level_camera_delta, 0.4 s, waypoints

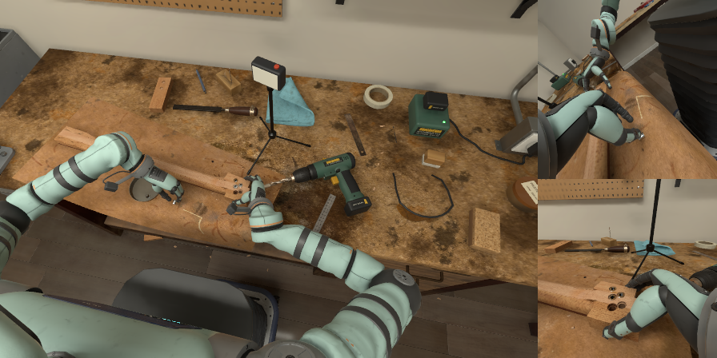R -106 724 332, -64 71 31, 42 -1 91, 67, tips 13 -2 105, 18 78 106, 4 78 106. L -299 710 302, -3 98 -20, -99 0 13, 7, tips 12 -26 105, 13 -53 106, 5 -37 62. Base. Camera 750, -3 89 45, 100 4 0

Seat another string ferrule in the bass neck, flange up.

R500500500499500500485t501526500i499482500m500491500 L494516505500503500503t500501500i500499500m500500500 B500500500
